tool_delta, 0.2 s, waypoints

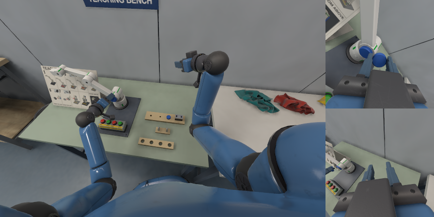R 90 319 526, -39 47 79, 88 -6 47, 36. L -329 531 486, 12 35 93, 73 -67 15, 40. Base. Camera 1507, 0 80 60, 100 0 0

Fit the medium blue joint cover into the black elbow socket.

R500500500 L541480489492514492491 B500500500
